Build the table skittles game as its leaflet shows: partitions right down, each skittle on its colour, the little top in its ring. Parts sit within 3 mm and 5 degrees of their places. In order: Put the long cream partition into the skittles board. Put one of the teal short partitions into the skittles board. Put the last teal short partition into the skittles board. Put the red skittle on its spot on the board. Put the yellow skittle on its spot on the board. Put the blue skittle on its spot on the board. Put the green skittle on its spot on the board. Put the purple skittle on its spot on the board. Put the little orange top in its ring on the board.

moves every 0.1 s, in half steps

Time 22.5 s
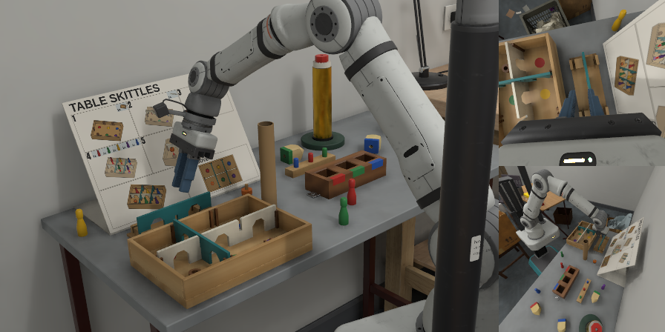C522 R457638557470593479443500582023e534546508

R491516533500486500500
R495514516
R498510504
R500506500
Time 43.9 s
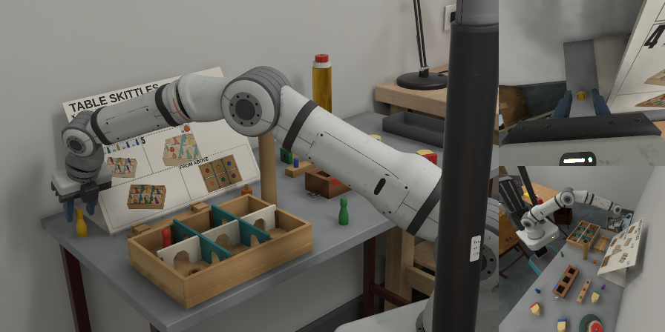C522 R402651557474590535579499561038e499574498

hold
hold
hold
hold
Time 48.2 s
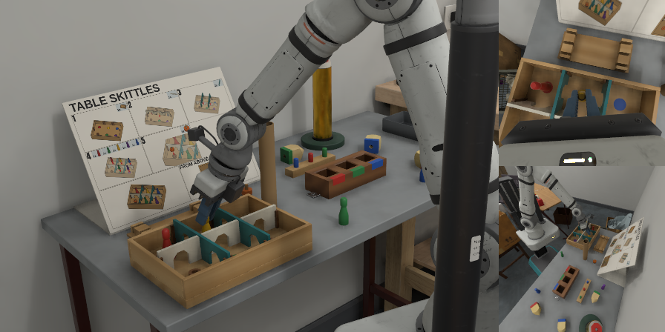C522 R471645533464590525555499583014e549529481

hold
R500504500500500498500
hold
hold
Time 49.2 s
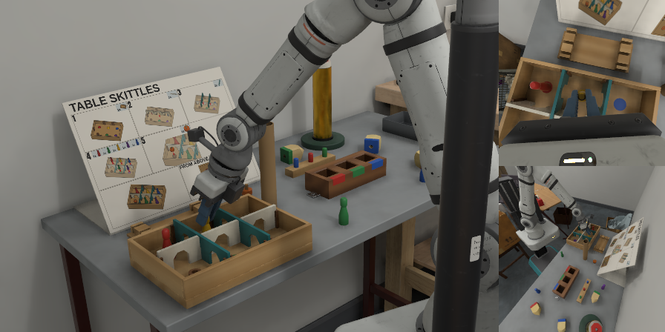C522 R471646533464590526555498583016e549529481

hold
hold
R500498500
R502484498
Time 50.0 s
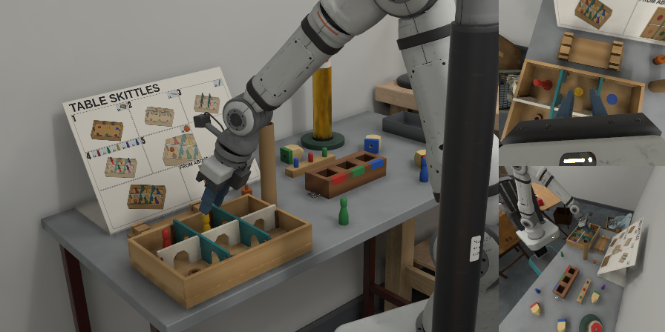C522 R476638534464590526557498582030e556527477

R586484545498516500500
R599496554498522498500
R603498557500528498500
R603500555500530498500
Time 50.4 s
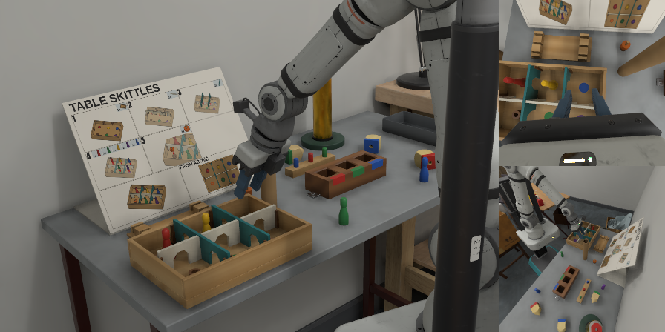C522 R495636544469590531569499573038e564525475

R603500555498530500500
R605500557498530500500
R605500557500530498500
R605500557500530498500
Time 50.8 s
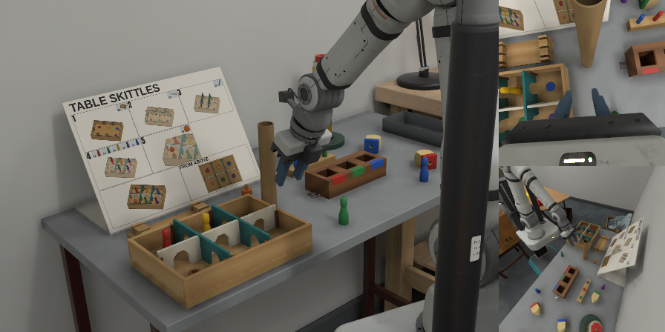C522 R516636556476590535583500556038e570524475

R603500555500530498500
R605500557500530498500
R605500557500530498500
R605500557498530498500
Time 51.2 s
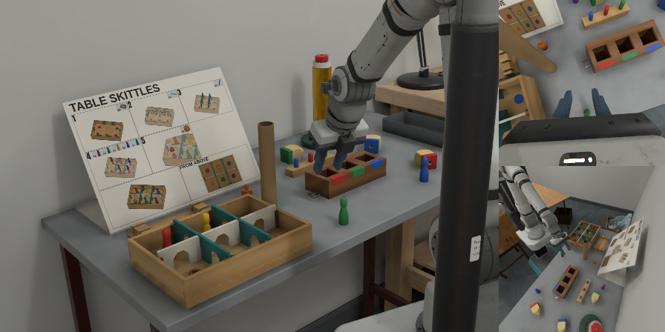C522 R538636568484591539593500538038e573524477

R605500555498530498500
R605500555500530498500
R605500555500530498500
R605500555500530498500
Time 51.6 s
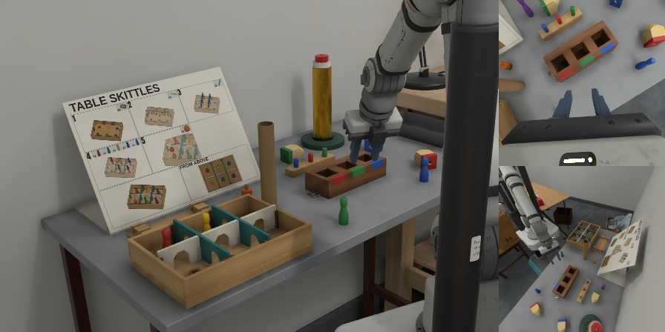C522 R559636579492591540598501517038e575525483

R605500555500530498500
R605500555500530500500
R605500555500530500500
R601502554498526498500
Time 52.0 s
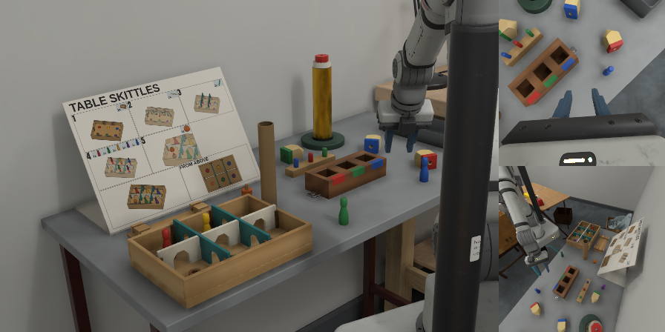C522 R581636590501591540600501496038e579527491

R595506550500518498500
R574510542500512498500
R551514532
R526514520
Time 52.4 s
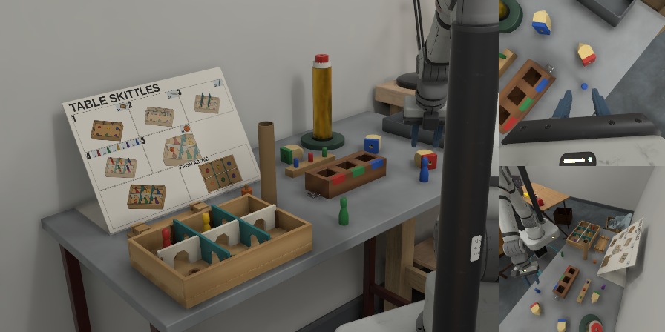C522 R596638599505592539599500487038e584531500

R511514509
R502508504
hold
hold
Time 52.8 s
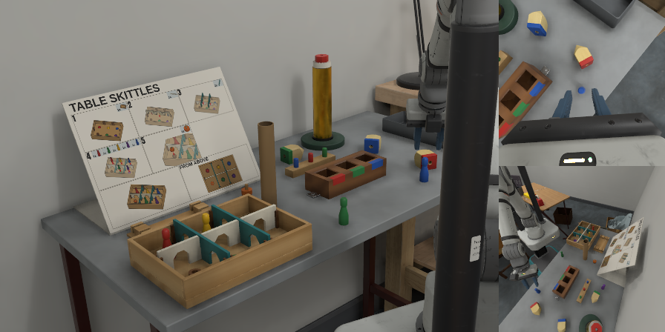C522 R598640600505592539599500487038e584532502

hold
hold
R498514500
R494528503
R497540508
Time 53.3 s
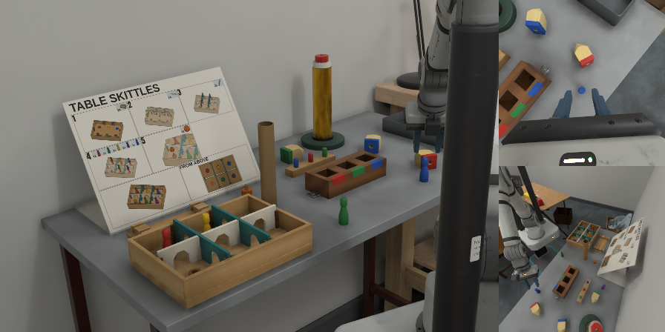C522 R597642601505592539599500487038e584532504

R499542512500502498500
R503538510
R501528508500500500500
R502514504
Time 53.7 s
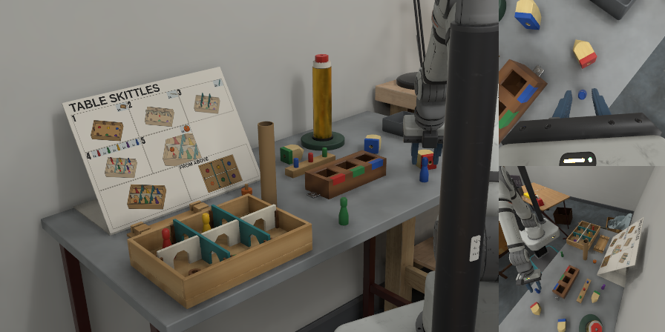C522 R597650603506592539599499486038e585536510

hold
hold
R500500500500500500462
hold
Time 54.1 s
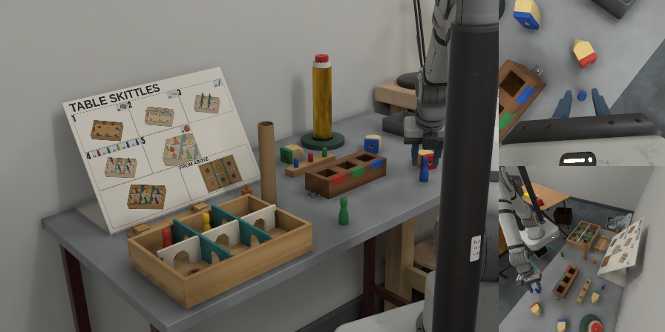C522 R597651603506592539599499486038e585536510

hold
hold
hold
hold
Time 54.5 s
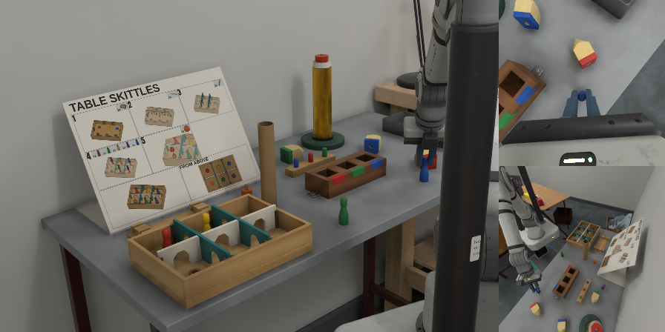C522 R597651603506592539599499486014e585536510

hold
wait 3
R500476498
R500450498
R498420498
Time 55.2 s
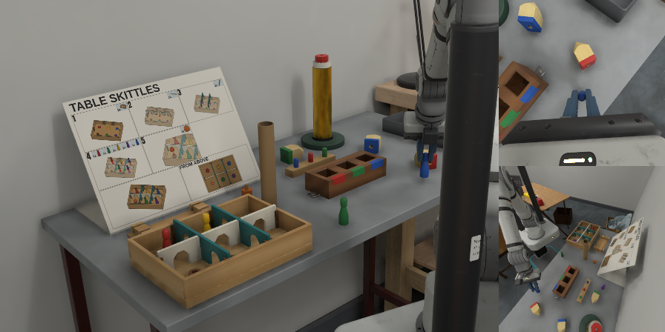C522 R597648603506592539599499486014e584534507

R496404498500498500500
R479408490500494500500
R458426480500490500500
R429450466500484500500
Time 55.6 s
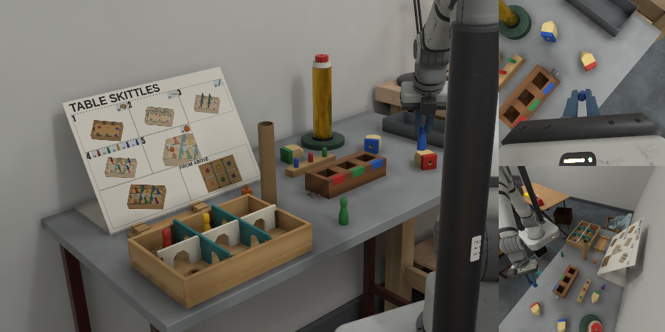C522 R593628601505592540599499490014e582529496

R408470456500478500500
R395488449500474500500
R393498447498472500500
R391502447498470500500
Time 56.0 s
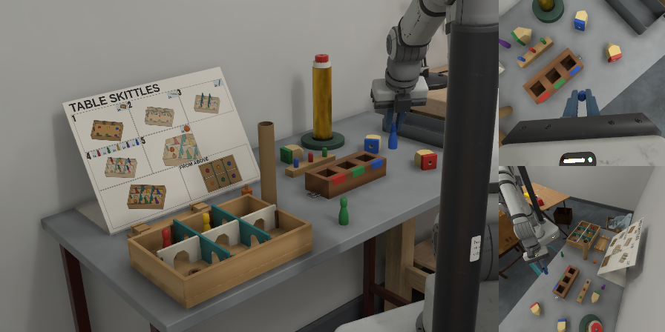C522 R573624590498592540600498507014e577526486

R391502447500470502500
R391502445500470502500
R393500445500472500500
R391502447498472500500
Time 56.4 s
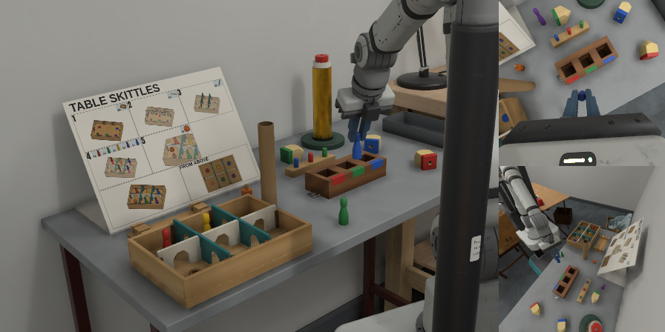C522 R550624579491592539596498528014e574524478

R391502447498470502500
R391502445498470502500
R391500445500470500500
R391502445500470500500
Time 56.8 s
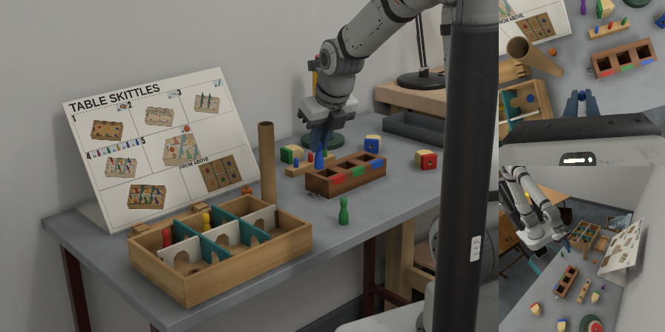C522 R528624568483592535588498547014e572524474

R391502445500470502500
R391502445498472502500
R391502445498472502500
R395506447500476500500
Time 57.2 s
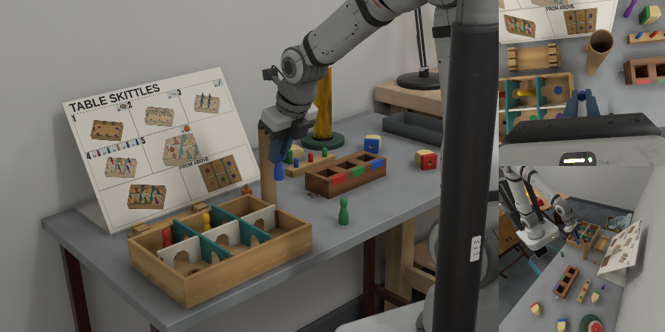C522 R508625558477592532578498562014e568524474

R403510450500480502500
R424518462498488502500
R452524478498494502500
R477522490
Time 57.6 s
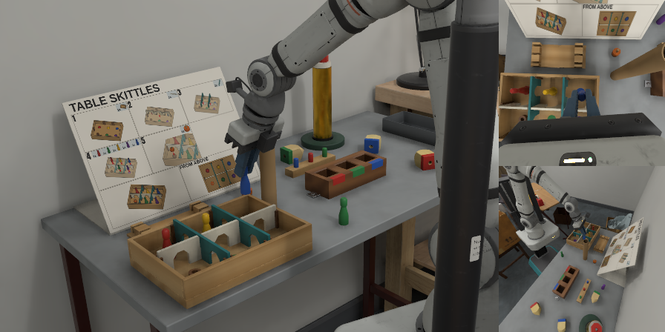C522 R491627548473592528570499571014e563525476

R492516497500498500500
R498510498
R500504500
hold
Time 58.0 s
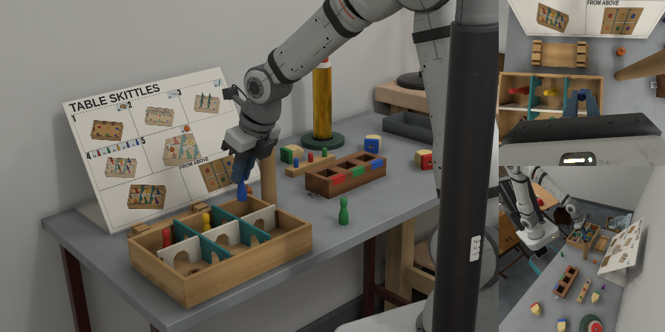C522 R489631548473592528569499572014e561526477

hold
hold
R500514500
R502530498
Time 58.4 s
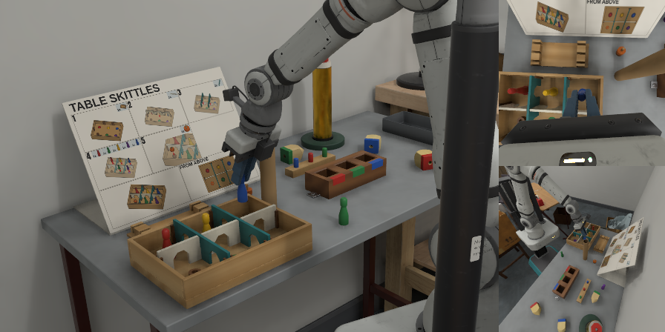C522 R489631548473592528569499572014e561526478

R502546500
R502554500502500502500
R502550500
R502540500
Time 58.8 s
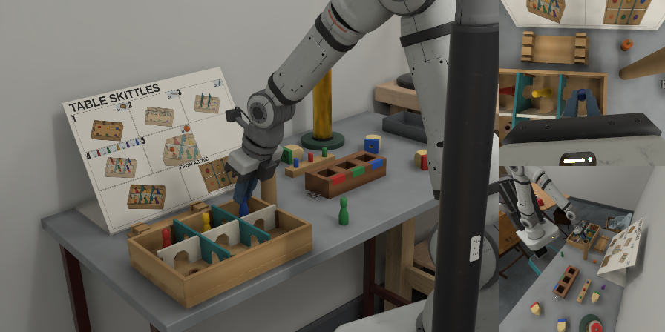C522 R489643547472592529569499572014e557527482

R500526500
R500518500
hold
hold
hold
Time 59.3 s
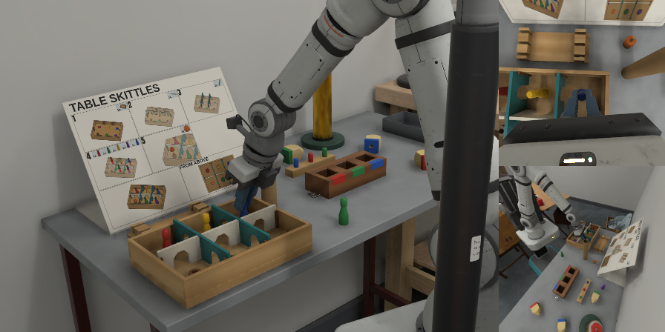C522 R489646547472592529569499572014e555528484

R500502500
hold
hold
R500502500500500498517
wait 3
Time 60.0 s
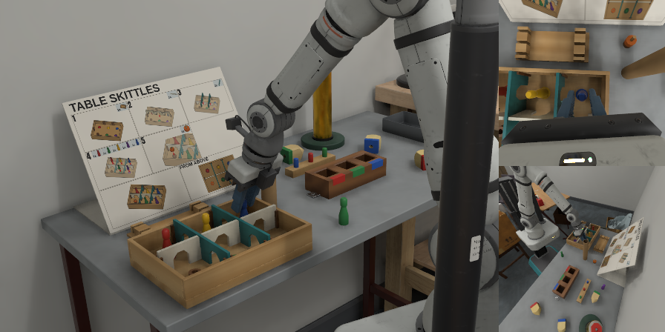C522 R489646547473592529569498572028e554528484

hold
hold
R502488498
R504470496
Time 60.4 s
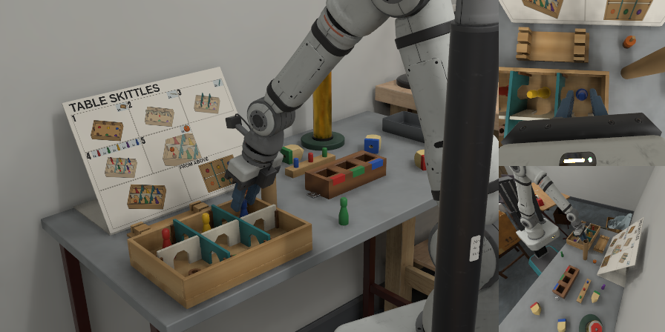C522 R490644547473592529569498572031e555528483

R516458495500502500500
R536458497498504500500
R562466501498506500507
R589480504498510500500
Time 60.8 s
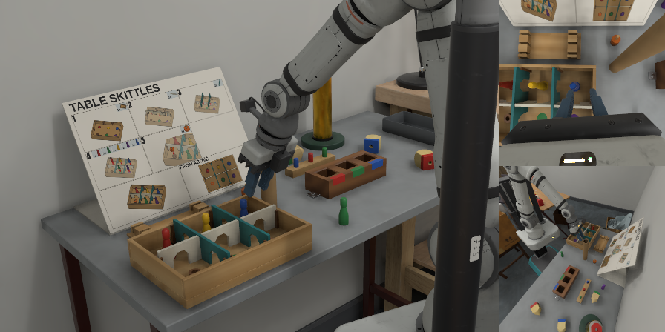C522 R497637547473592529571499570031e563525477

R605490507498514498500
R609496509498514498500
R609500509498514498500
R611500509498514498500
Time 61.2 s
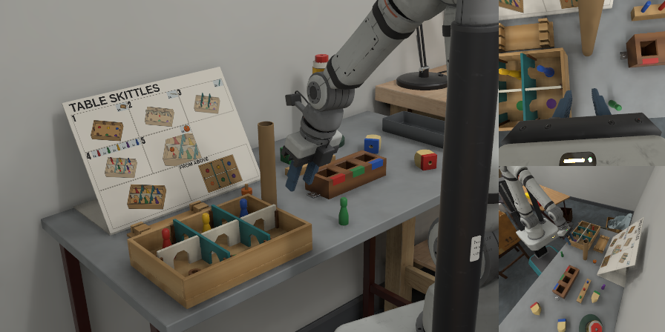C522 R519636548476592530578500563038e572523470

R609502509498514498500
R603504509498514498500
R583510509498510496500
R559514509
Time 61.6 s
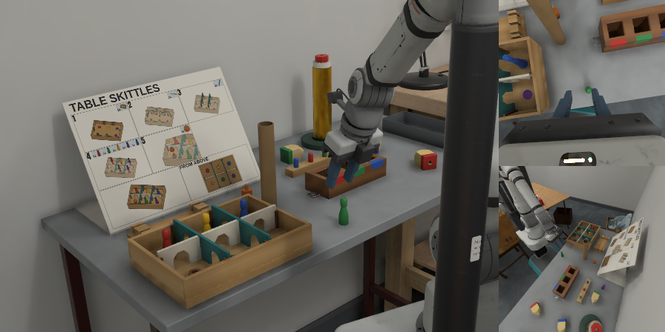C522 R540637550480593530583500556038e577523465

R533516507500502498500
R514514505
R504510504
hold
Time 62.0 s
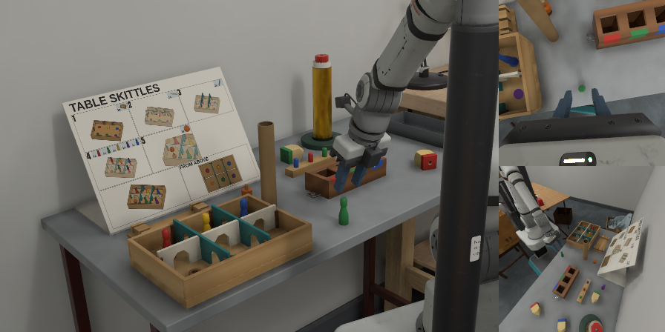C522 R543640551480593530583500555038e576523467

hold
hold
hold
hold
R496514500
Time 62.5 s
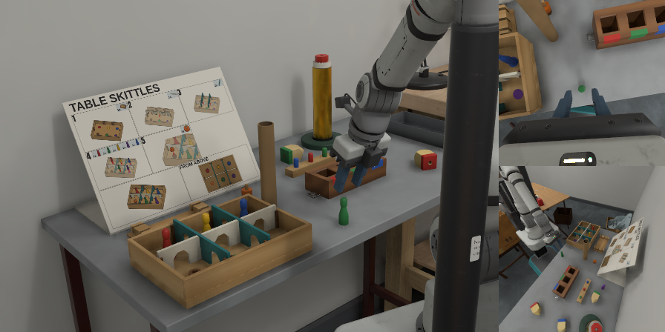C522 R543640551480593530583500555038e576523467

R494528503
R493540509500500498500
R495542510
R495536508
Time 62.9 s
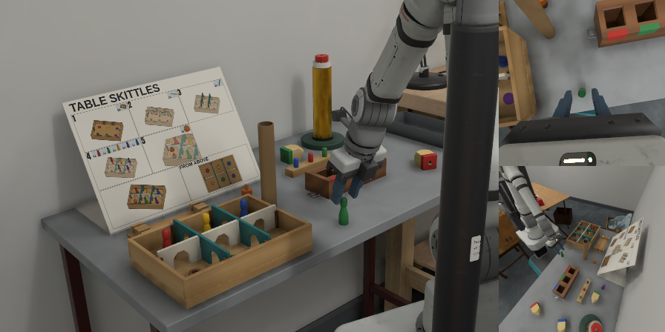C522 R542648553481594530583499556038e574524475

R496526504
R498514502
hold
hold
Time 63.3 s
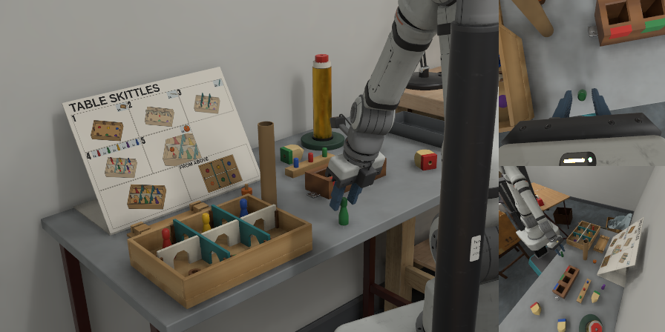C522 R542651553481593530583499555038e572524479

R500498500500502500463
hold
hold
hold
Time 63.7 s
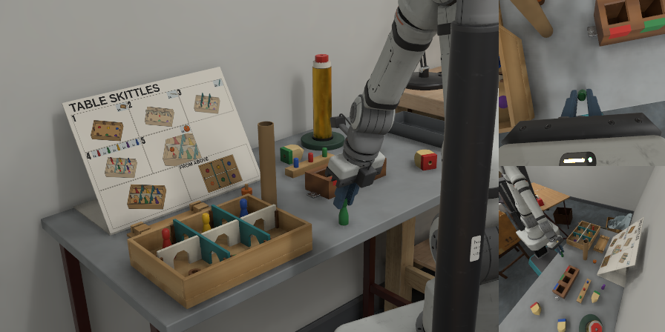C522 R542651553481593530584499555014e572524479

hold
hold
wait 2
R500478500
R500452500
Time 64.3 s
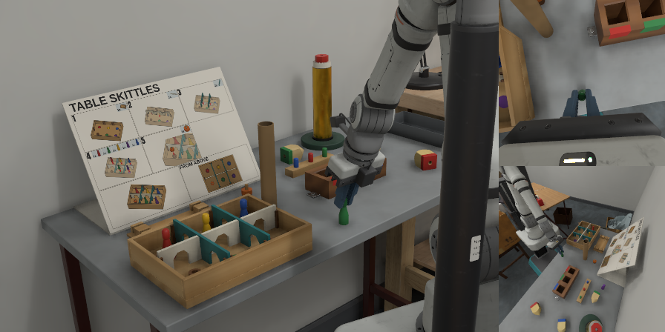C522 R542649553481594530584499555014e573524477

R500422498
R498408496498498500500
R483410487498494500500
R464428475500488500500
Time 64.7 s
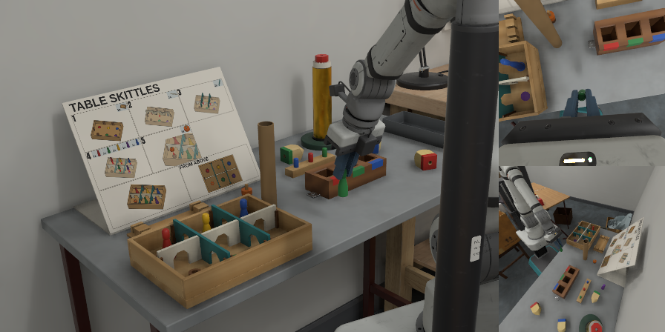C522 R540632552481594529583500556014e577523464

R436452457500484500500
R417472443500480500500
R406488436500476500500
R404498434498474502500
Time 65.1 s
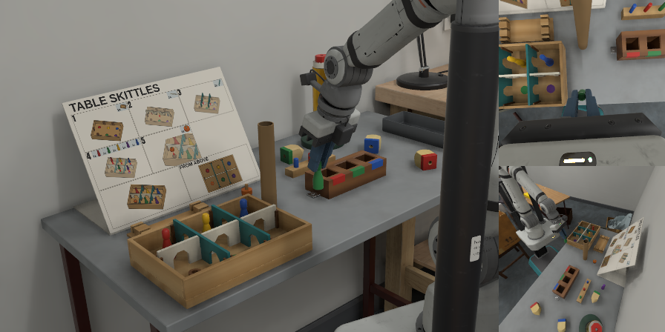C522 R525625542478594527574498567014e581523457

R402502432498476502500
R402504432498476502500
R402504432498476502500
R402504434498476502500
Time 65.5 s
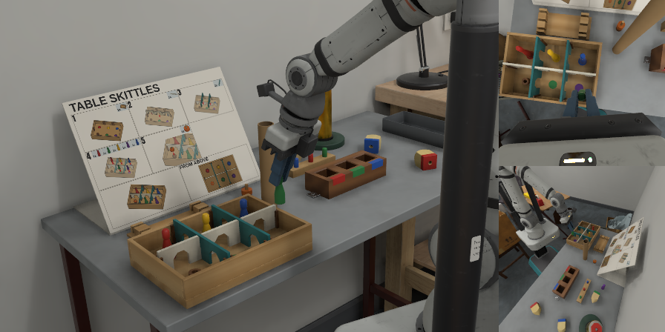C522 R505625528473594523562499579014e580523460

R404506436498478502500
R412512439500480502500
R436520455500486500500
R459526471
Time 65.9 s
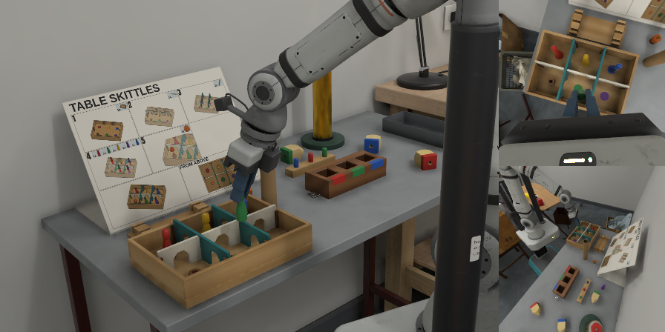C522 R488627516471594519551498586014e573523464

R479524488498498502500
R492518497
R500508500
hold
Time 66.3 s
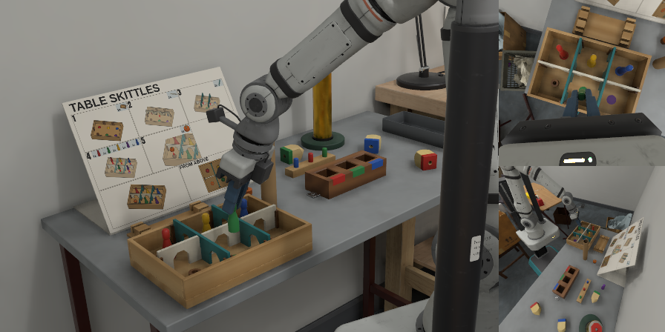C522 R485631514469593518550499587014e570523466

hold
hold
hold
R500514500
R500530500
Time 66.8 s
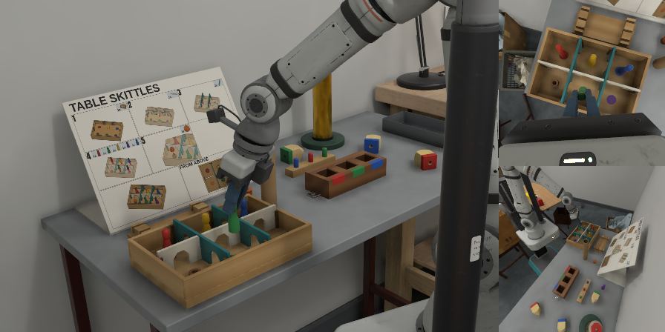C522 R485632514469593518550499587014e569523466

R500548500502500500500
R500554500
R500548500
R500538502
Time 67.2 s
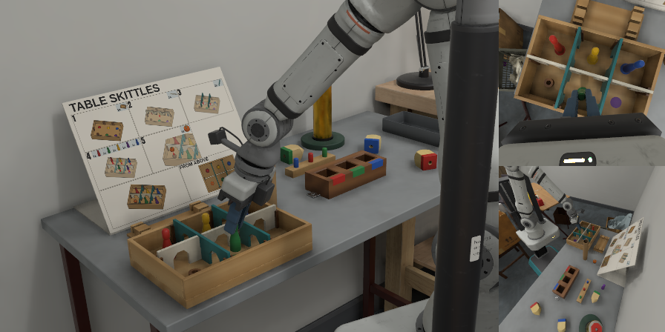C522 R485642514470593519550499587014e563524470

R502526500
R502518500
R500508500
hold
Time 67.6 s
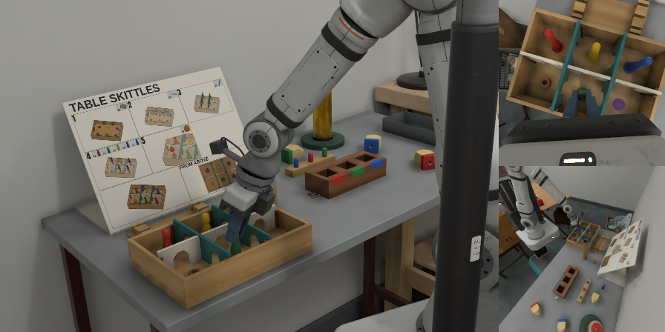C522 R486646514469593519550499587014e561525471

hold
hold
hold
R500500500
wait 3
R500500500500500500517
hold
hold
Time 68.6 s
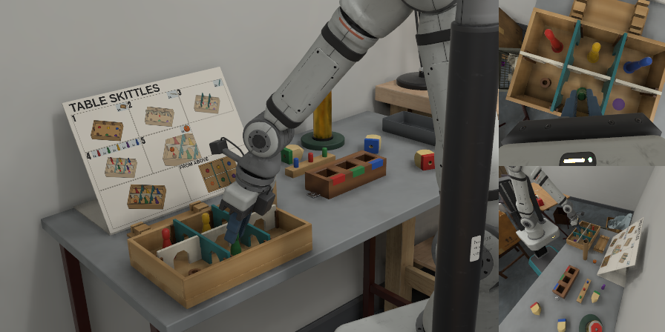C522 R486646514469593519550499587022e561525471

hold
hold
hold
R500492500
R504476498
